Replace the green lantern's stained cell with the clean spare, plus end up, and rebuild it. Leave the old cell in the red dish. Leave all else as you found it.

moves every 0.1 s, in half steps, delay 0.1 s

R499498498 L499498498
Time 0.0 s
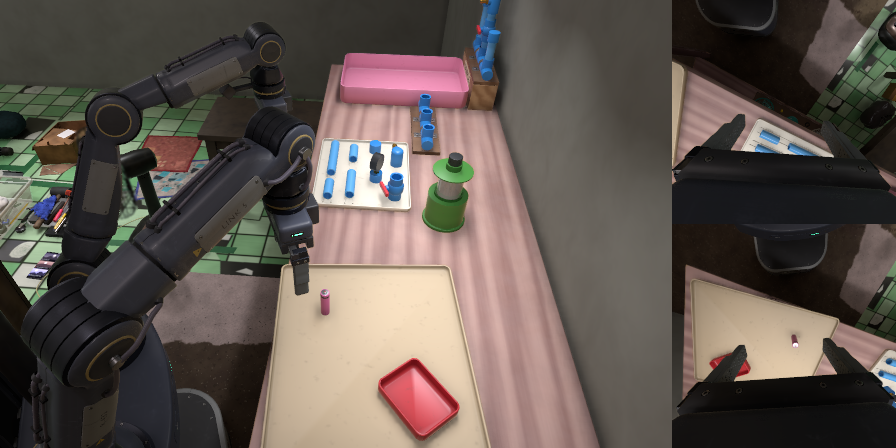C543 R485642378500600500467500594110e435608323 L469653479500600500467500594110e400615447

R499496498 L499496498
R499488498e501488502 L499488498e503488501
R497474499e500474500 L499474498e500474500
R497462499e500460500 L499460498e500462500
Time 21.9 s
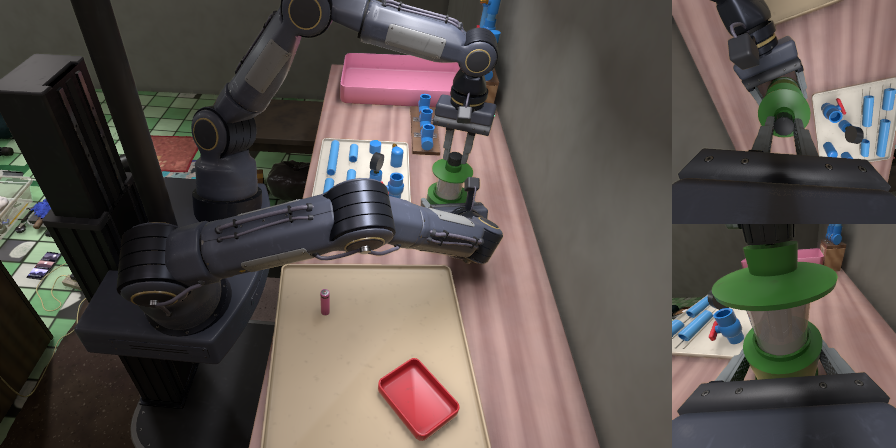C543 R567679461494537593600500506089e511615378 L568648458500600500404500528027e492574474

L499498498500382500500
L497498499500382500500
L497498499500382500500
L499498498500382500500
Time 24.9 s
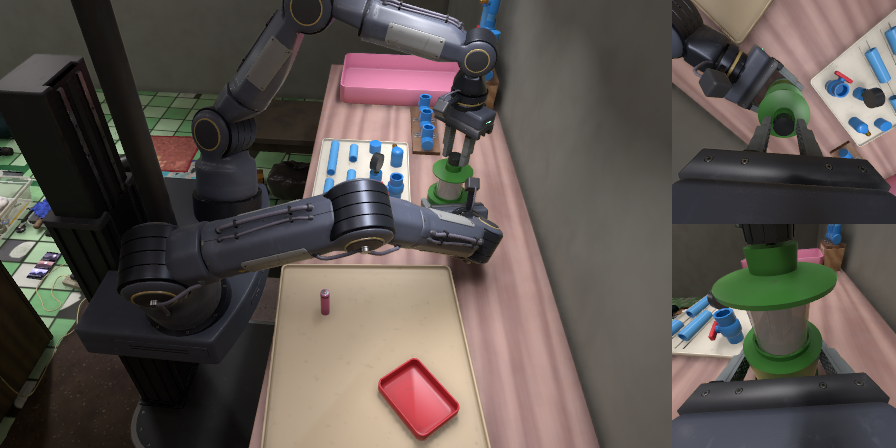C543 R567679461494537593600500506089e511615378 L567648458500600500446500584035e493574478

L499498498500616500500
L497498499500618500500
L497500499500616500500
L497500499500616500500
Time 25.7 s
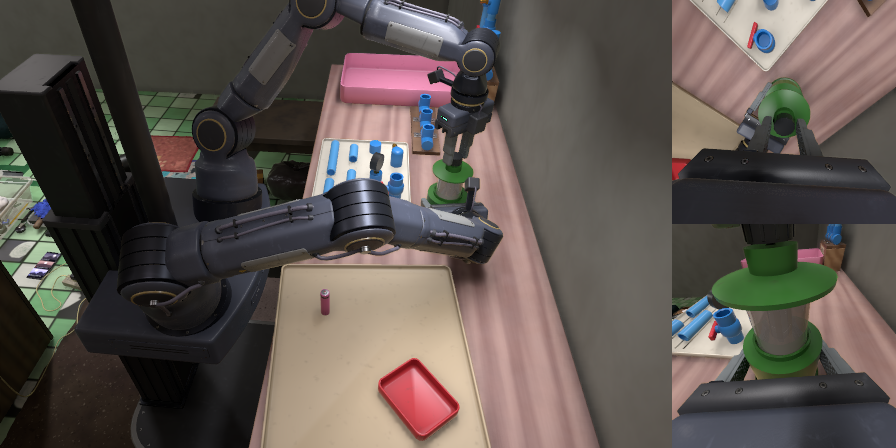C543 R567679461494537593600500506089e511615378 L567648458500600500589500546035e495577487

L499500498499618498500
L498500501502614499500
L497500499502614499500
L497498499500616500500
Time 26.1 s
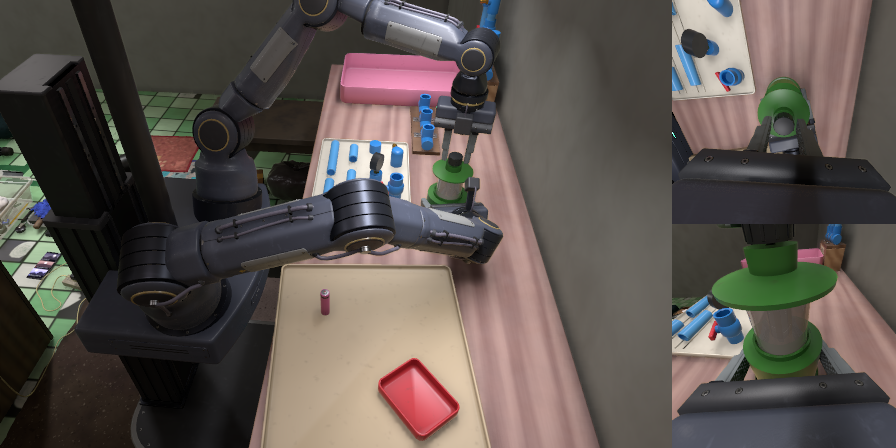C543 R567679461494537593600500506089e511615378 L568648458500600500593500464035e497579491

L497498499500618500500
L497498499500616500500
L497498499500616500500
L500498500500616500500
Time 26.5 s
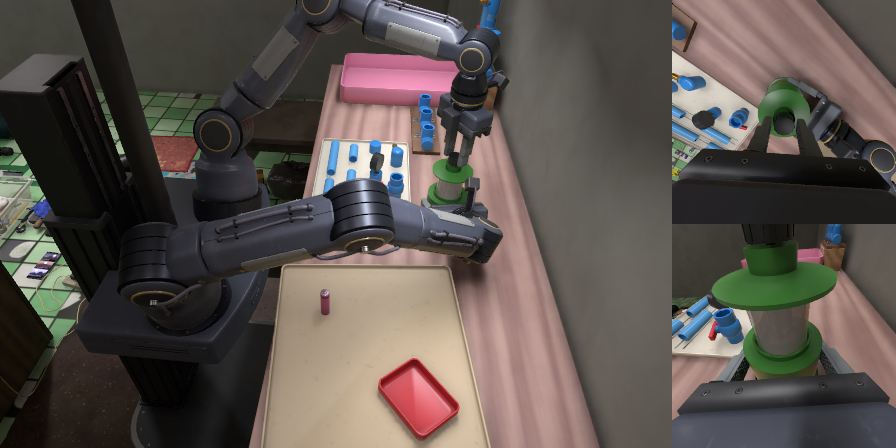C543 R567679461494537593600500506089e511615378 L567648458500600500536500407035e498581494

L500500500500608500500
L497500499500570500500
L497498499500526500500
hold
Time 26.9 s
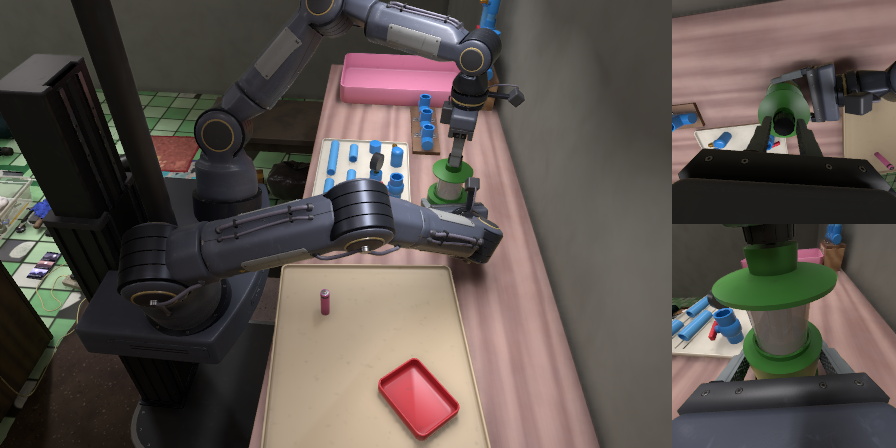C543 R567679461494537593600500506089e511615378 L568648458500600500467500406035e500583497

hold
L497500499500500500487
hold
hold
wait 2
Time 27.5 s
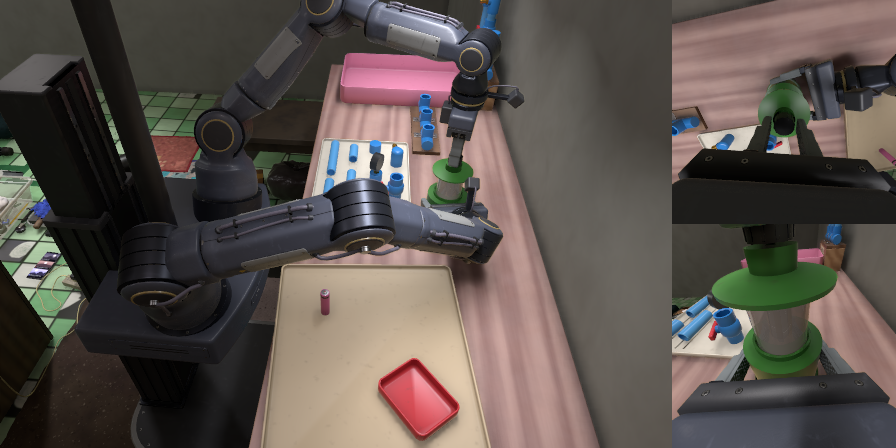C543 R567679461494537593600500506089e511615378 L567648458500600500465500406035e500583497

hold
L499498498500492500500
L499498498500454500492
L499498498500412500500
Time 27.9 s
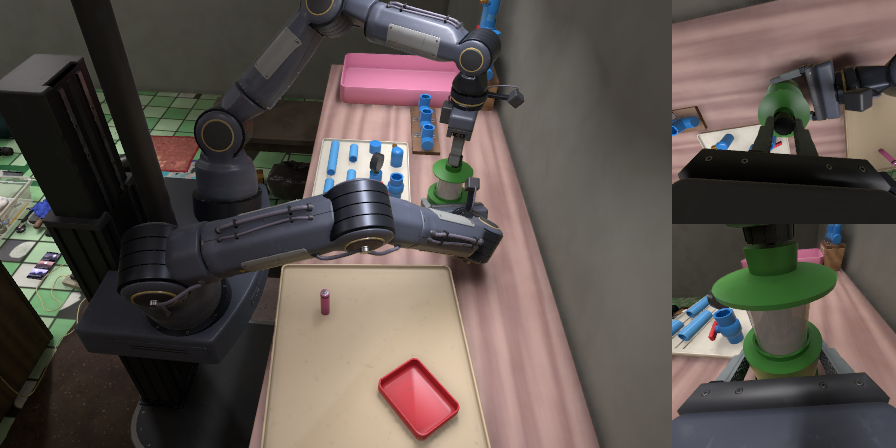C543 R567679461494537593600500506089e511615378 L567648458500600500467500406027e500583497

L497498499500388500500
L499498498500382500500
L497498499500382500500
L498498501500384500500
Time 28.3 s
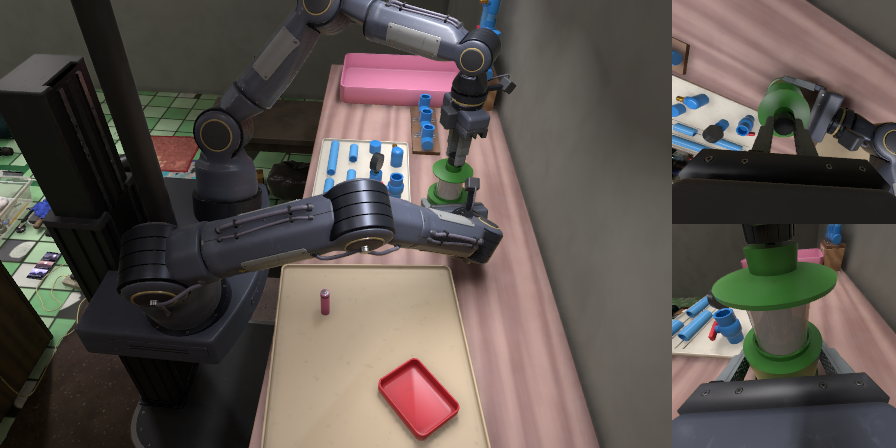C543 R567679461494537593600500506089e511615378 L567648458500600500536500407027e498581494

L498498501500384500500
L498498501500382500500
L497498499500382500500
L497498499500384500500
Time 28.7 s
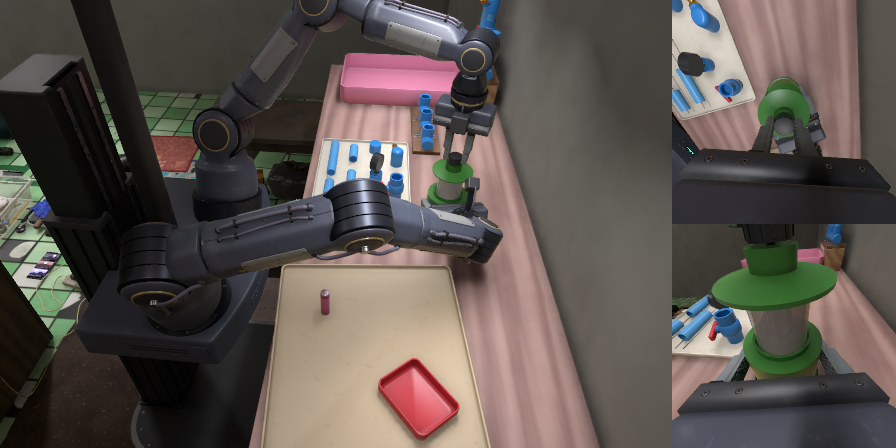C543 R567679461494537593600500506089e511615378 L568648458500600500594500465027e497579491

L497498499500384500500
L497498499500382500500
L497498499500384500500
L497498499500382500500
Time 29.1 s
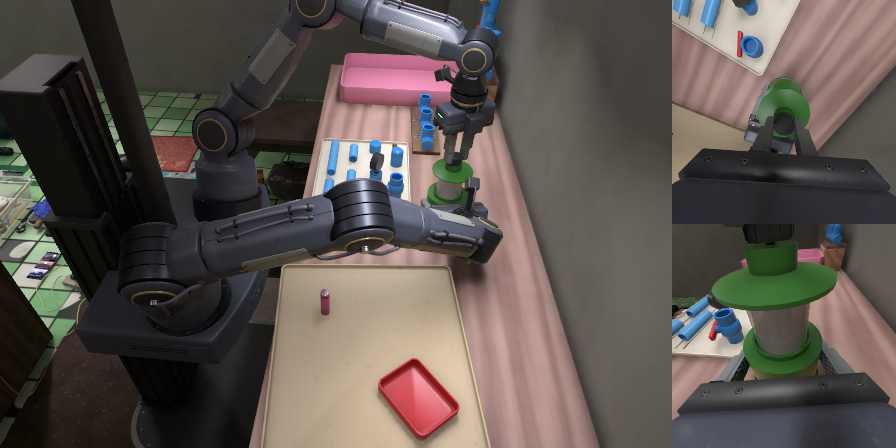C543 R567679461494537593600500506089e511615378 L568648458500600500589500545027e495577487

L497498499500384500500
L497498499500384500500
L497496499500382500500
L497496499500384500500
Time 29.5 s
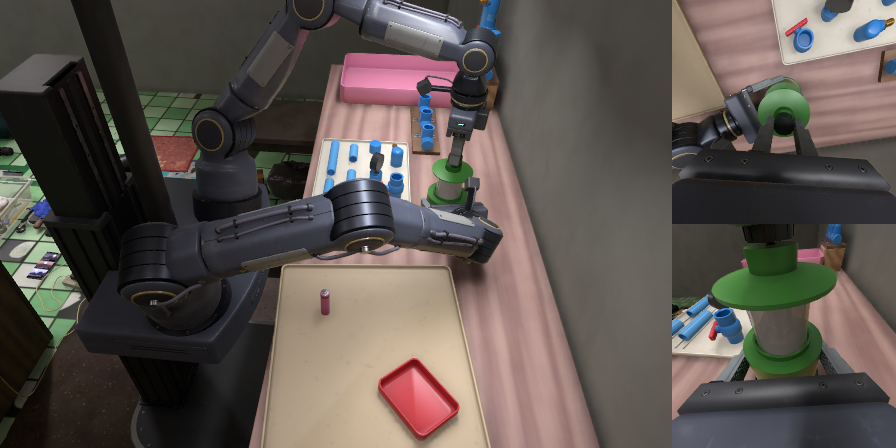C543 R567679461494537593600499507089e511615378 L568648458500600500526500597027e494575482

L497496499500382500500
L497496499500384500500
L497496499500382500500
L497496499500382500500
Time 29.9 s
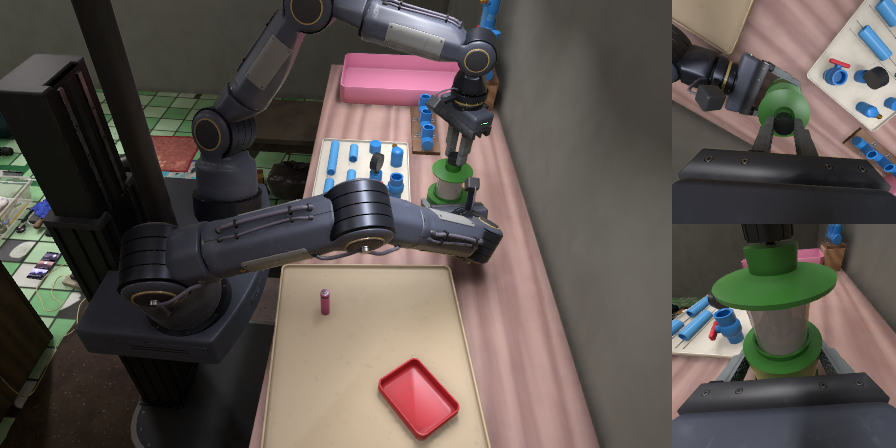C543 R567679461494537593600499507089e511615378 L568648458500600500446500584027e493574477

L499496498499384498500e498500482
L499496498499382498500
L499496498500382500500
L499496498500384500500
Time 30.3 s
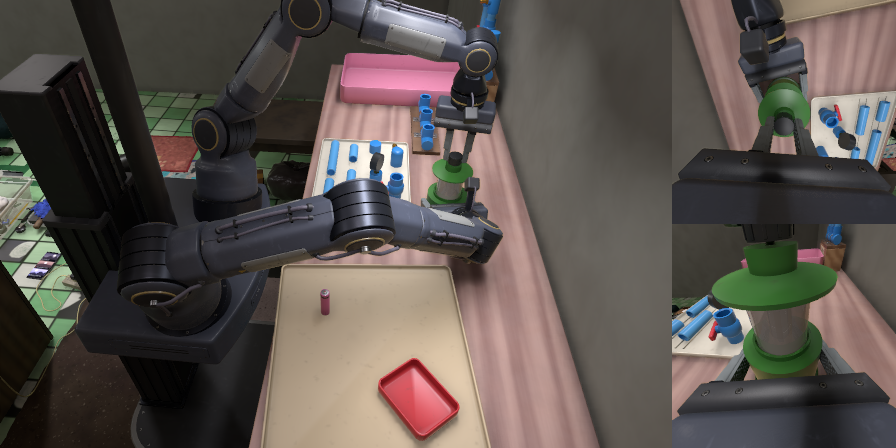C543 R567679461494537593600500506089e511615378 L568648458500600500401500516027e492574473

L499496498499386498500
L497496499499384498500
L497494499499384498500
L499494498500386500500
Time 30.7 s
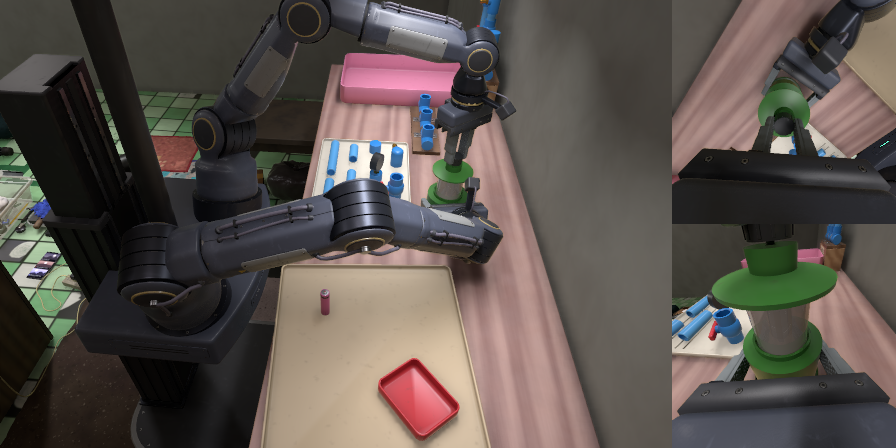C543 R567679461494537593600500506089e511615378 L567647458500600500421500439027e491574468

L499492498500412500500
L497492499500438500500
L497494499500450500500e500510455
L497494502500452500500e500528412
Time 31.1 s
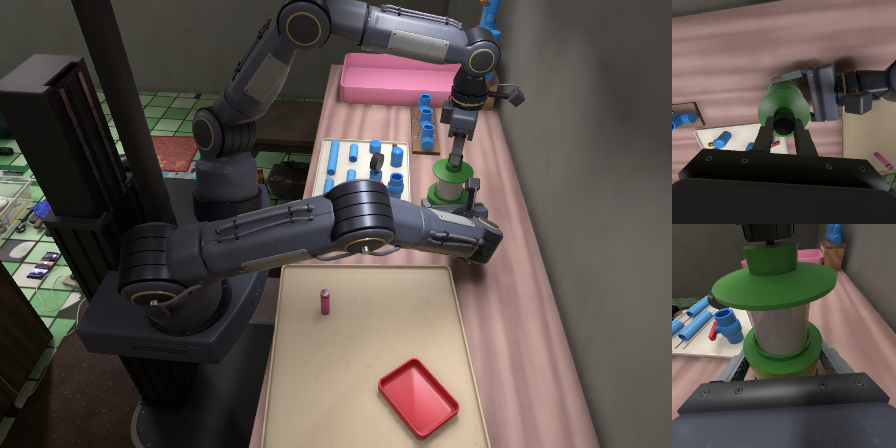C543 R567679461494537593600500506089e511615378 L568647458500600500474500403027e490574463

L497492499500458500500e505546390
L499490498502472499500e507542422
Le505520468
hold
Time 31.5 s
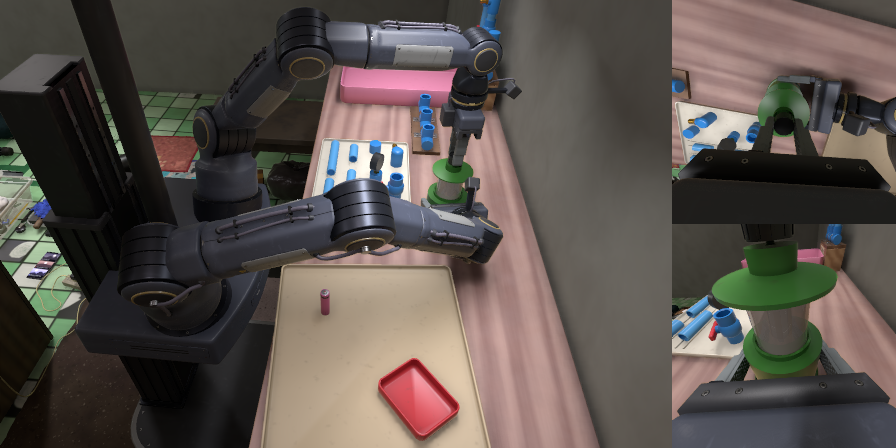C543 R567679461494537593600500506089e511615378 L568647458500600500503500400027e490581445

hold
hold
hold
hold
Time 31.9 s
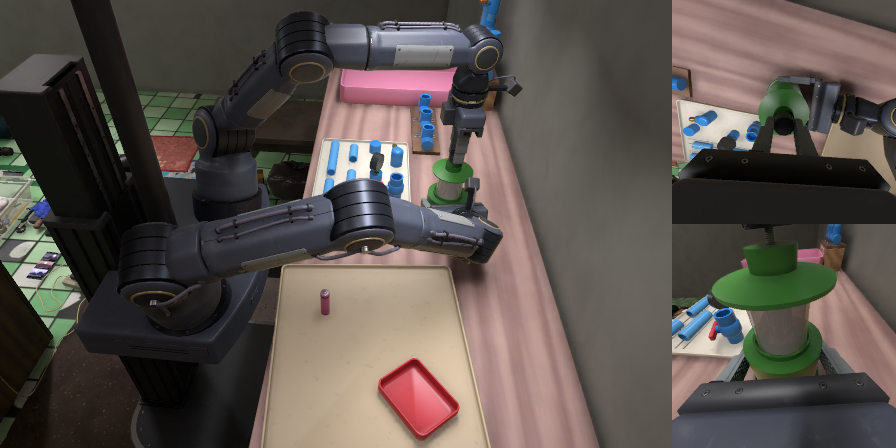C543 R567679461494537593600500506089e511615378 L568646458500600500504500400027e490581444

L498502504
hold
hold
L498498501
hold
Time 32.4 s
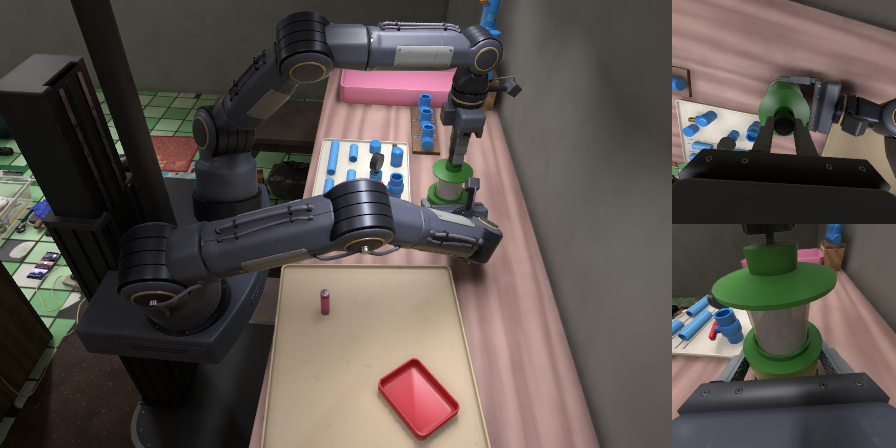C543 R567679461494537593600500506089e511615378 L568647458500600500504500400027e490581445

L498496501
L498488501
L498480504500504500500
L499472510500512500500
L500474519500530500500
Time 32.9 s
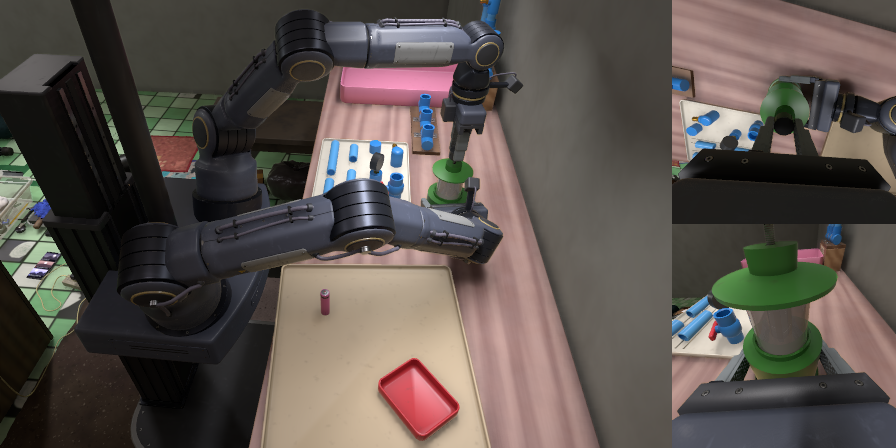C543 R567679461494537593600500506089e511615378 L568644458500600500502500400027e490581445

L503486534500554500500
L504504547500572500500
L505520556500588500500
L506532561500596500500e518498543
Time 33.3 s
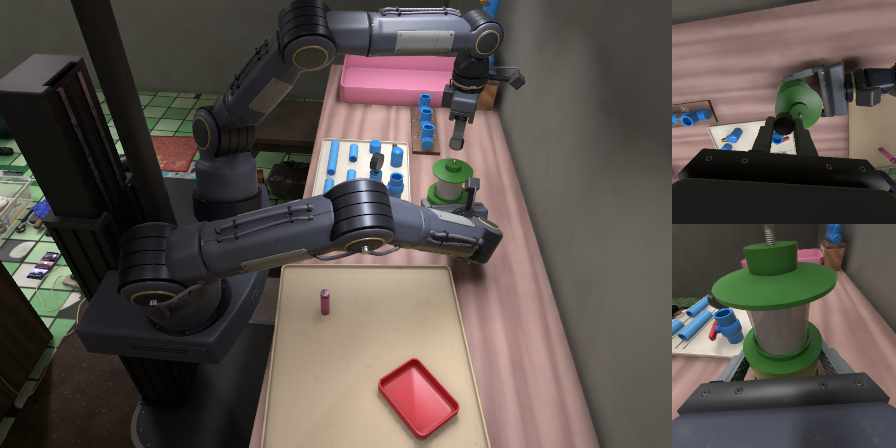C543 R567679461494537593600500506089e511615378 L569643466500600500462500407027e491579451

L505538563500600500500e519500545
R497502499 L505540563500598500500e519502547
R497494499 L505542563500600500500e521504551
R497478499 L507540562500600500500
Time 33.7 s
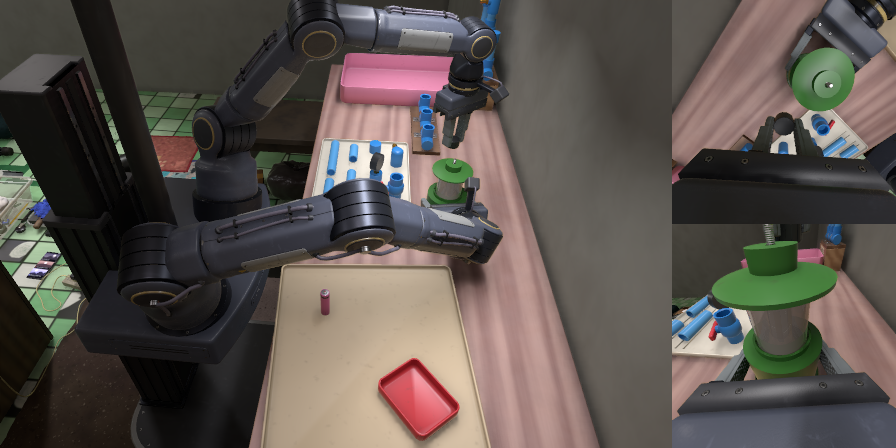C543 R567679461494537593600500506089e511615378 L570651479500600500411500454027e494578461

R497454499 L506542561500600500500
R497434499 L503546560500596500500
R497420499 L505554559499594498500
R497408499 L504564554499586498500
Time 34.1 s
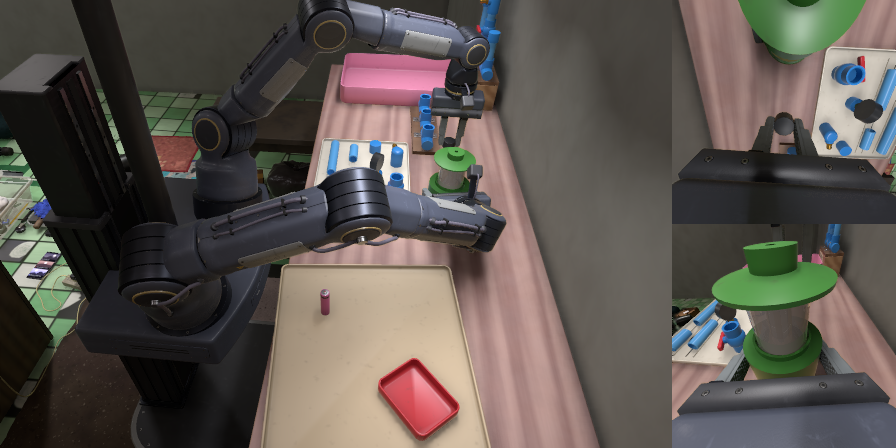C543 R567670461494538592600500506089e509610377 L572661492500600500402500522027e498579472

R497400499 L504576543502570499500
R493396497 L501584528502550499500
R490398495e469450501 L500582514502526499500
R476408489500502500500e462444493 L499570506500510500500
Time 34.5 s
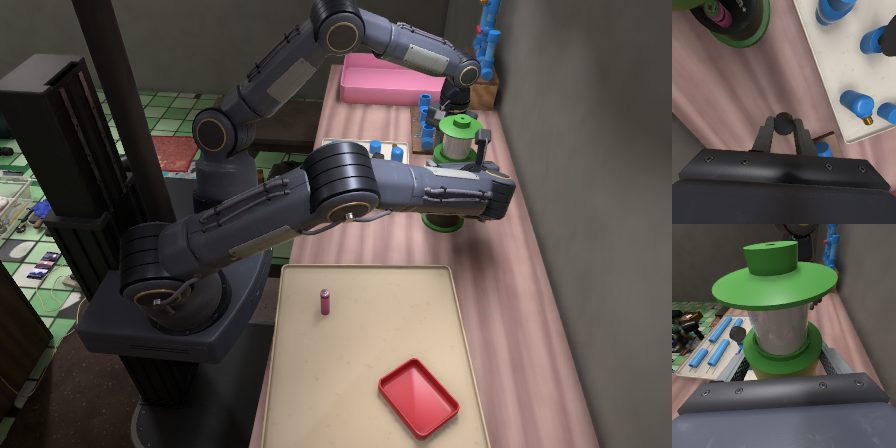C543 R567650461494538592600500506089e504599377 L573677500500600500422500562027e504584480

R458420482502504499500e451434479 L497554499500504500500
R437438472502508499500e440430463 L496536498
R418458465500510500500e431430452 L498518497
R408480462500510500500e429438449 L499506498
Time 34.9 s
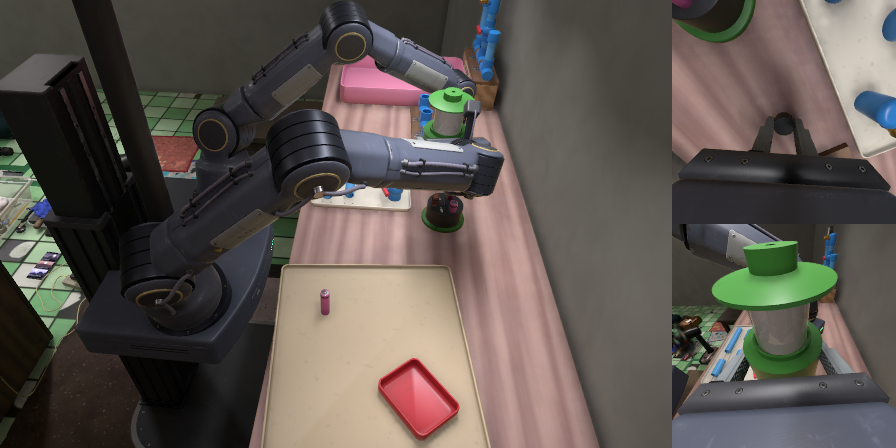C543 R557635457499537593600499502089e493585373 L573688500500600500423500564027e508589480

R403494460500510500500
R407508460500510500500
R411524462501508502500
R419542467501508502500
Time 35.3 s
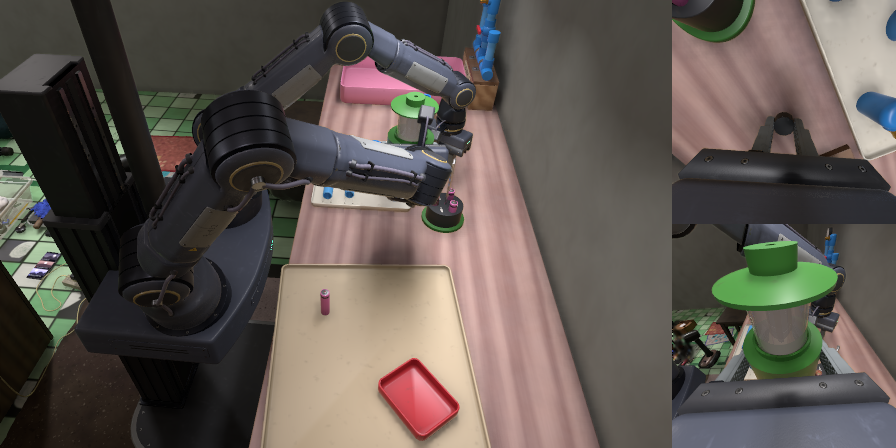C543 R538635449506537593600499494089e478573362 L573688500500600500423500564027e508590480

R435562473500506500500
R451582479500504500500
R471596488
R485600495
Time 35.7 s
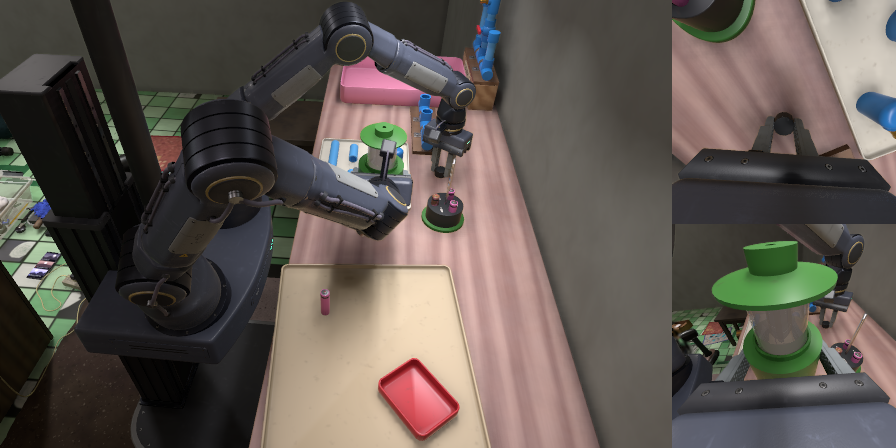C543 R526649444510537592599500489089e474572356 L573688500500600500423500564027e508590480

R493602497498502501500
R496600498
R497590499
R497578499
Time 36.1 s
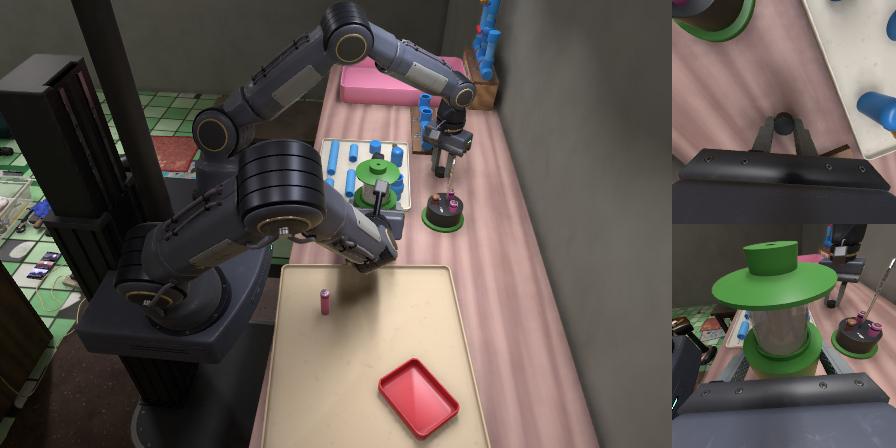C543 R525670444510537592599500489089e487583354 L573688500500600500423500564027e508590480

R499556498
R499534498e523526506
R497518499
R498508501
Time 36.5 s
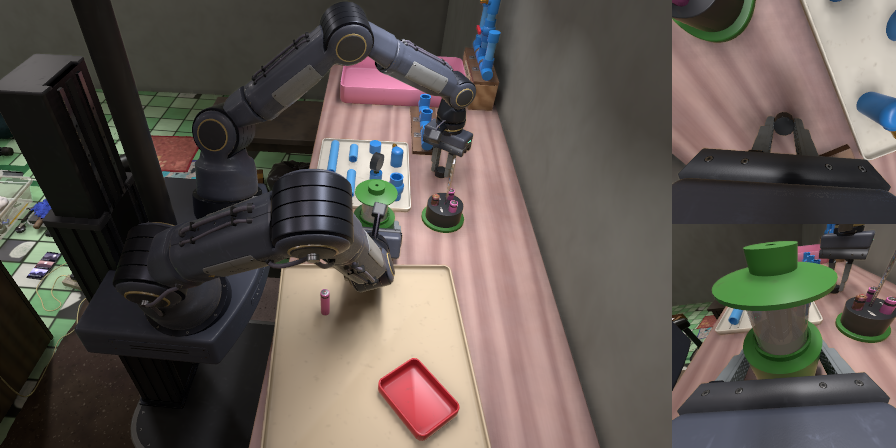C543 R525681444510537592599500489089e495593354 L573688500500600500423500564027e508589480

hold
R499502498500500500500
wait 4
L499496498
hold
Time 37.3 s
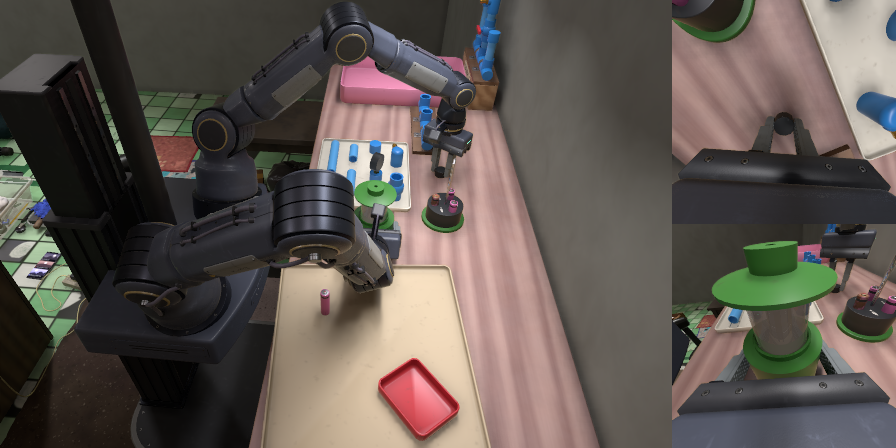C543 R525681444510537592599500489089e496593354 L573688500500600500423500564027e508590480

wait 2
L497500499
L497502499
hold
L499500498
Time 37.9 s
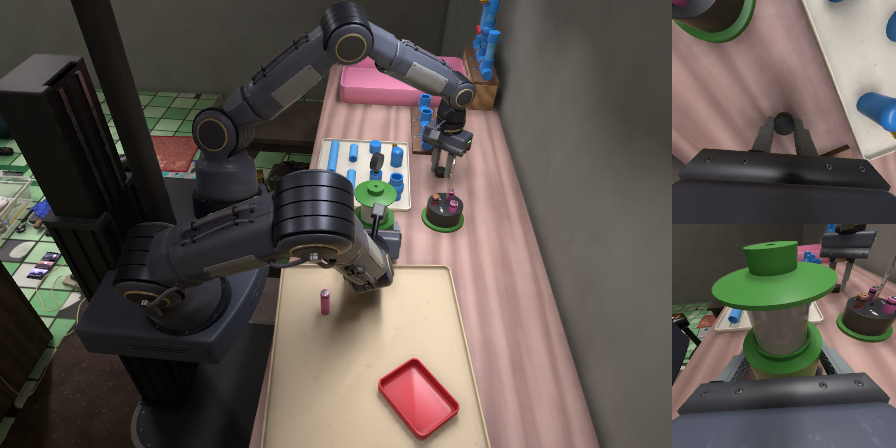C543 R525681444510537592599500489089e496593354 L573688500500600500423500564027e508590480

hold
hold
R497498499
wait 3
R500498500500500500521 L497500499500500500515
hold
hold
R497498499
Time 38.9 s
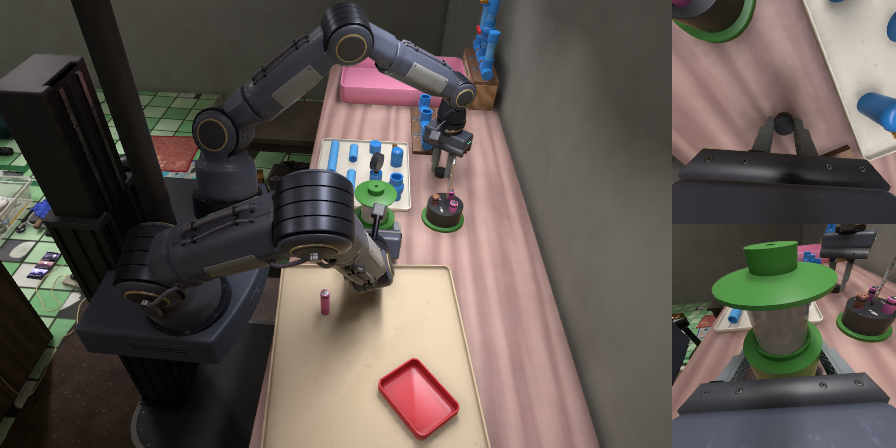C543 R525681444511537592599500489089e496593354 L573688500500600500423500564027e508590480

hold
R497500499
hold
hold
hold
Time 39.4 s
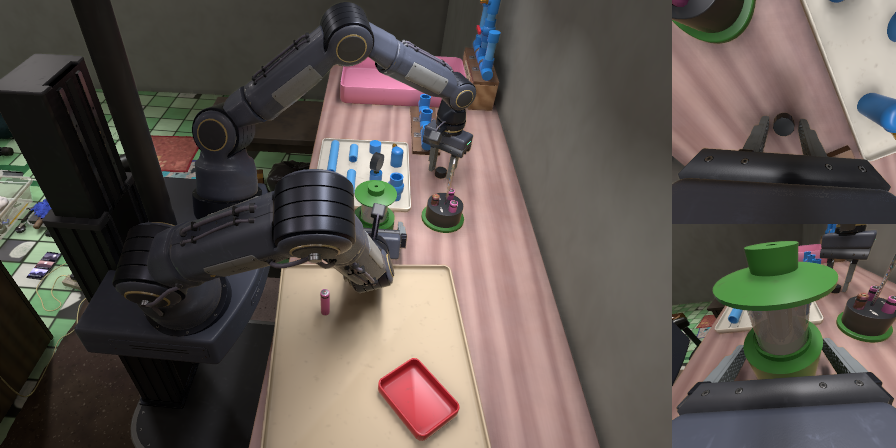C543 R525681444510537592599500489110e496593354 L573689500500600500423500564042e508590480

R497496488 L498486501499500498494
R496494472 L498472501
R492486448 L499452498
R492478432 L498434497500504500500
R497474418 L495422492501516502500
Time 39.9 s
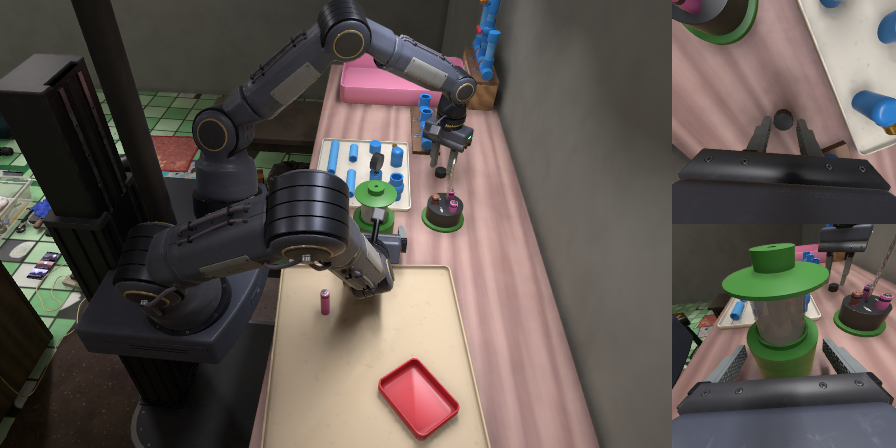C543 R524680439511537592599500489110e493591351 L573684500500600500423501564036e507587480

R507474419503498501500 L489422486501530502500
R530476436504494500500 L484432472498552501500
R555482460506492498500 L480448465498572504500
R577492498507490500500 L477468460499586506500
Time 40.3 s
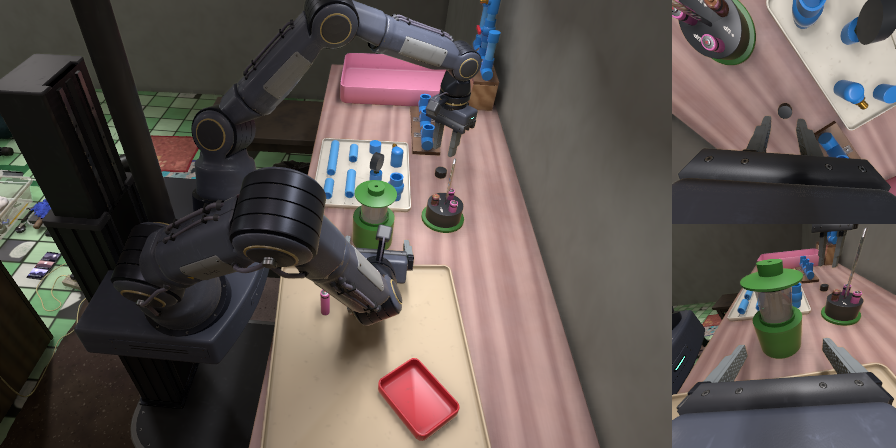C543 R527675423509536593600500490110e487587346 L572668497500600500439500579036e500581481

R593498523509490499500 L476480459499592506500
R597502542509490499500 L475492457499594506500
R598504549509490499500 L475494457500596504500
R593506552510490501500 L473496458500594504500
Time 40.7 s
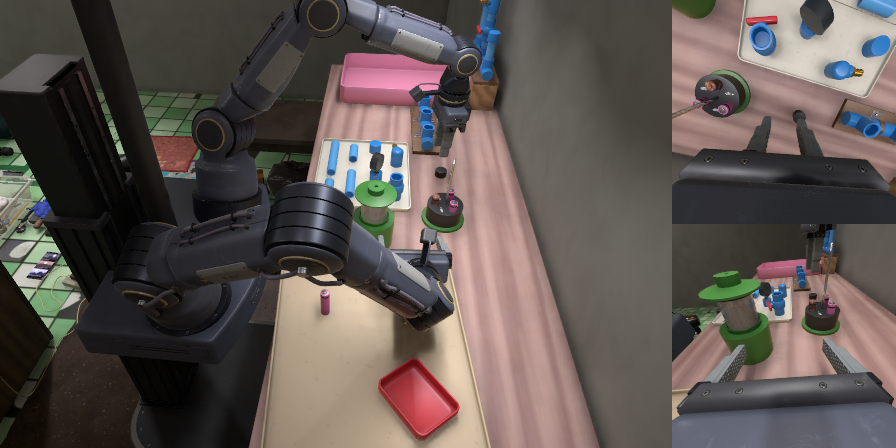C543 R545674425502531595600500498110e496596350 L567664488496600500499500600036e496577483

R586506552510492501500 L476496459500594504500
R576506551509494499500 L475498457503596505500e488492493
R559506547506494498500 L475498457503596505500e487490492
R538506537 L475496457504598502500
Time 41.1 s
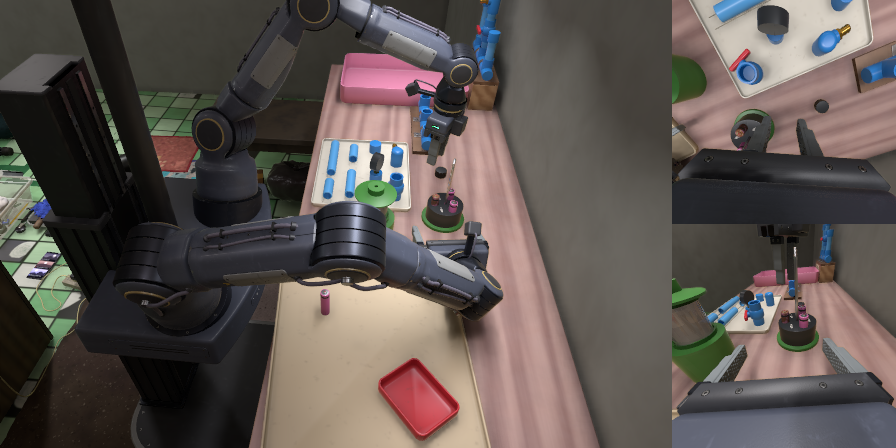C543 R563676435495525597600500505110e508611360 L562663480494600505561500579036e493575483

R519504526503500498500 L477496458504596502500
R507500515 L476496456504596502500
R502500506 L477496458506596501500
L477496458504594500500
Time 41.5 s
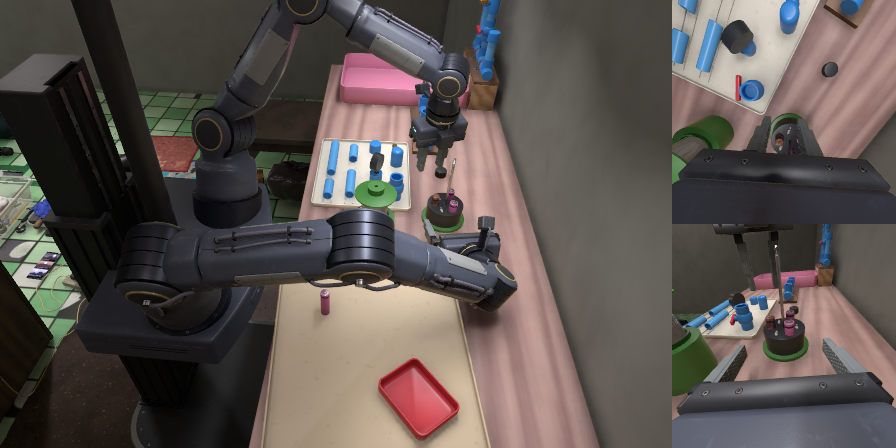C543 R569677441494522597600500507110e511618365 L558663471498599511598500520036e489572483

L479496456504594500500
L482498457504594500500
L484500458503592498500
L493504464503590498500
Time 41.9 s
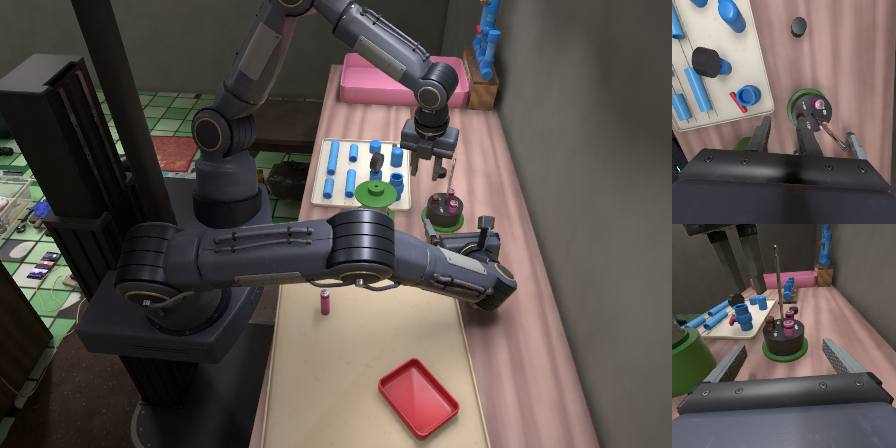C543 R569677441494522597600499506110e511618365 L554662462507599513589500454036e486570485

L503508472502582496500
L518516484502566496500
L529520498501544497500
L529518505500522500500
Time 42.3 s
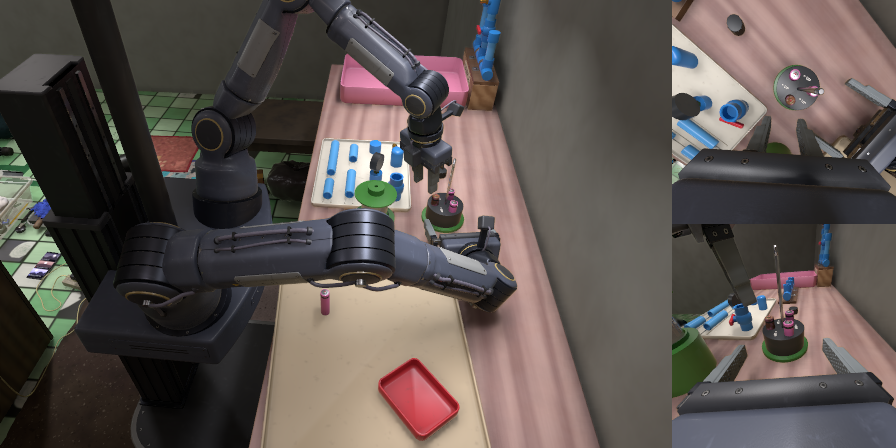C543 R569677441494522597600499506110e511618365 L554664456515598508550500413036e486570488

L523512509
L510504505
L504500502
hold
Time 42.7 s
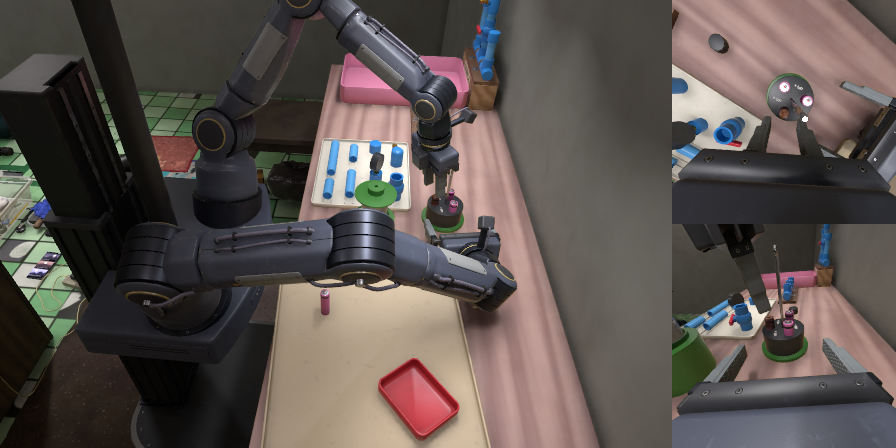C543 R569677441494522597600499506110e511618365 L559667457516599507541500409036e490573488

hold
hold
R497500507 L500502500
R496502517 L503508501
R495506529 L505516504
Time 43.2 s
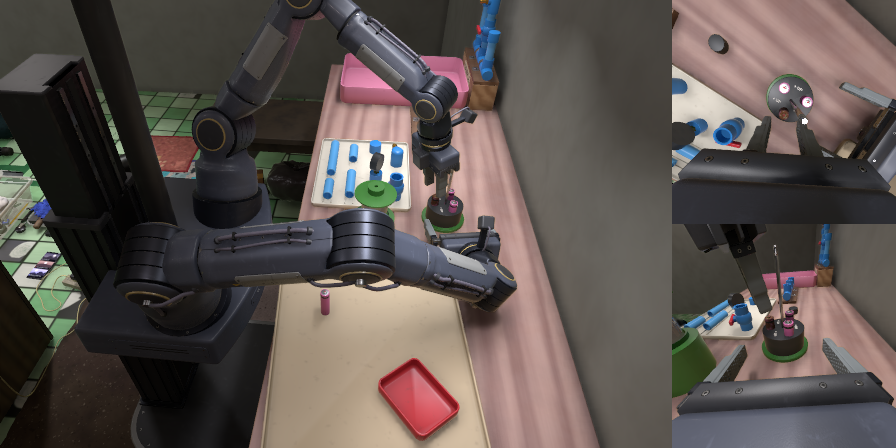C543 R569677442494522597600499506110e511618365 L560668457516599507541500409036e490573488

R494510539 L506522506
R494514549 L506524506
R493514555 L505526504
R493512552 L504522502
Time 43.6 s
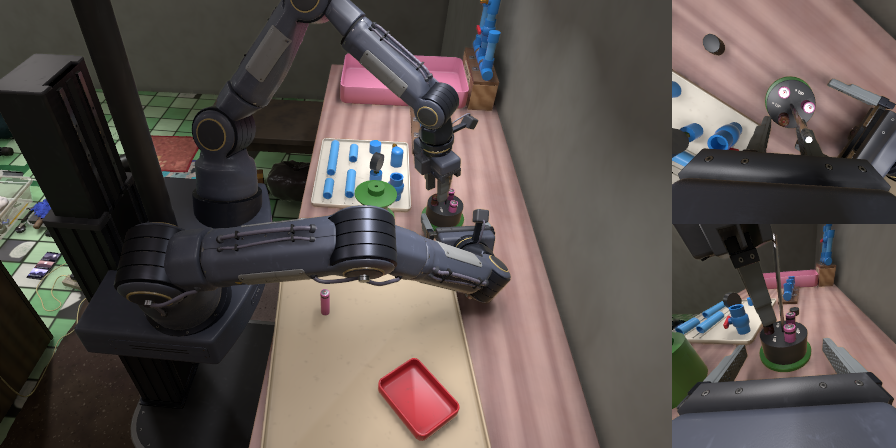C543 R568680450494522597600499506110e512620369 L561672458516599507541500409036e493575487

R494512547 L498520501
R496508534 L497512499
R495504522 L497508499
hold
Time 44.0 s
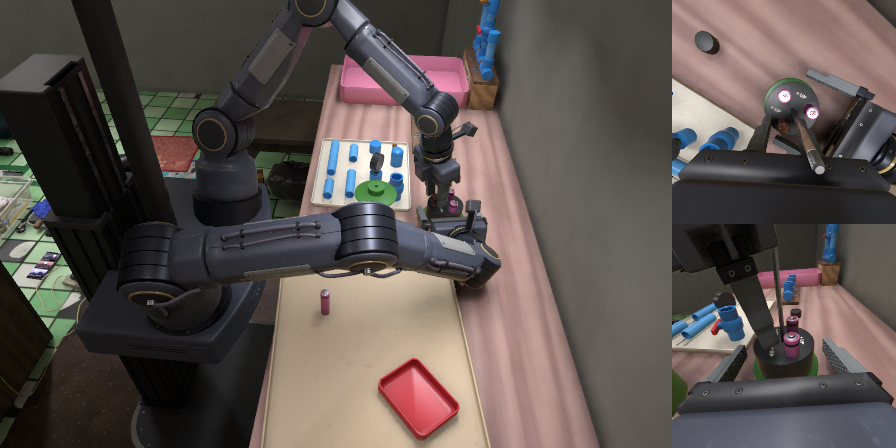C543 R567682459494522597600499506110e513623375 L562676458516599507541500409036e495576487

hold
hold
R497500499500500500460 L499498498500500500471
hold
hold
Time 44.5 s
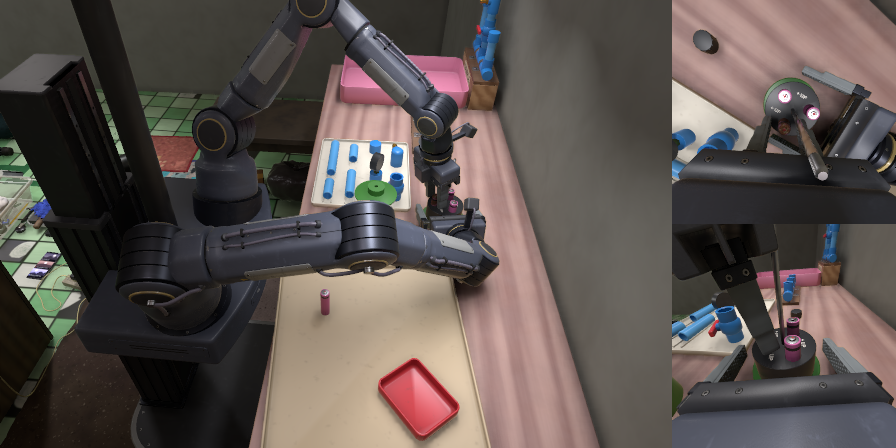C543 R567682460494522597600499506110e513623375 L562677458516599507541500409036e495576487

hold
hold
hold
R497498499
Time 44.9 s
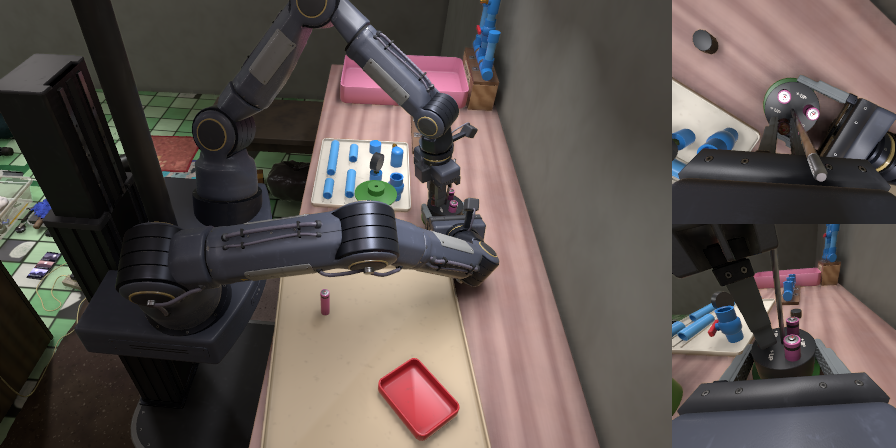C543 R567683460494522597600499506082e513623375 L562677458516599507541500409016e495576487

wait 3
R497502499 L498496501
R497504499 L498494501
L498486501
L499478498
R498506497 L499468498
R498508497 L499462498e485488495
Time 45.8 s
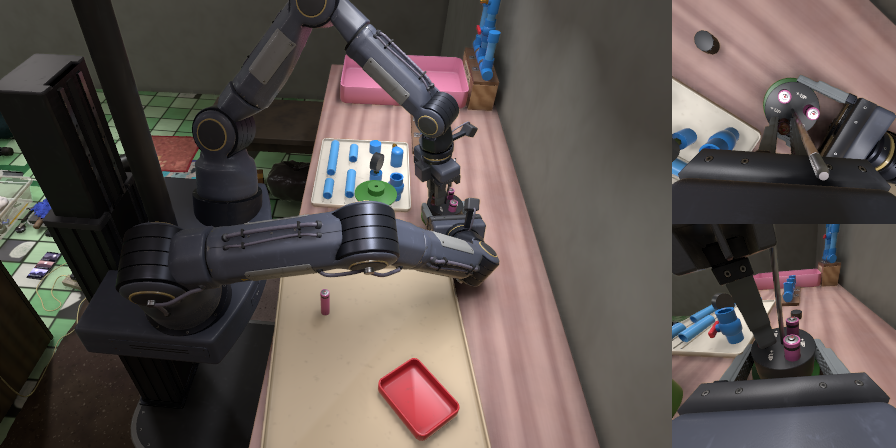C543 R567682461494521597600500506081e513623375 L562676459515599507541500409016e495576487

L499458498e483488496
L497448499
L497450499
L497456499
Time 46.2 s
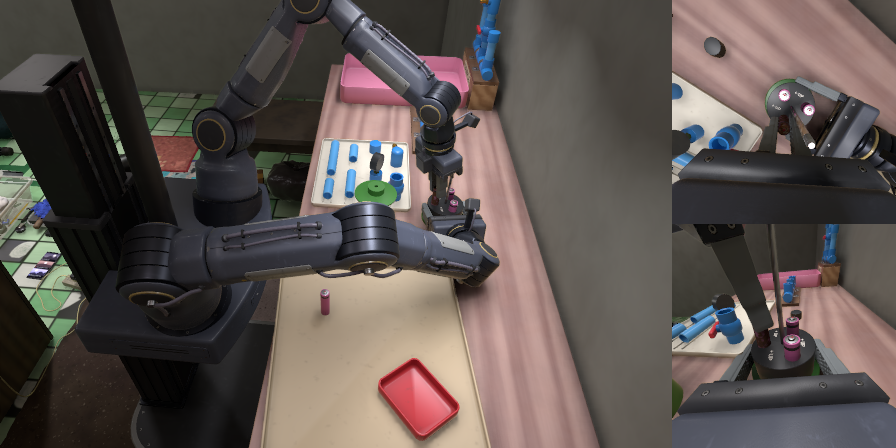C543 R567682461494521598600500506081e514624375 L562670458516599507541500409016e492574487

L496470498
L496486498
hold
hold
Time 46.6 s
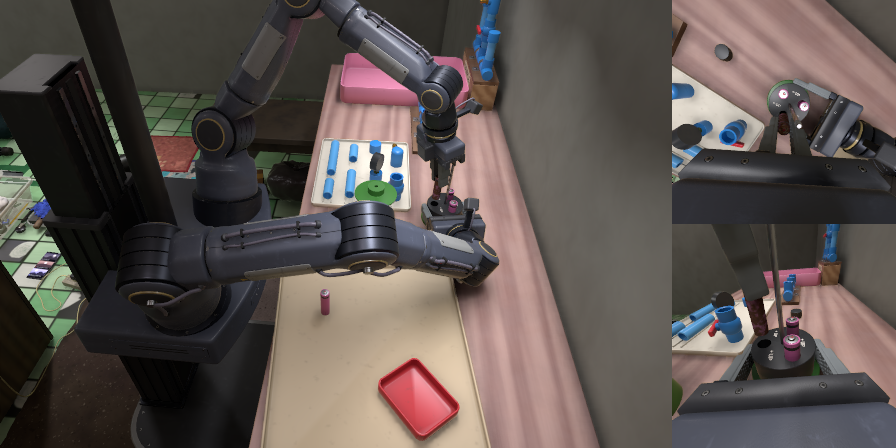C543 R567683461494522597600499506081e513624376 L562663458516598507541500409016e489572488

hold
R497498499 L498500501
hold
hold
hold
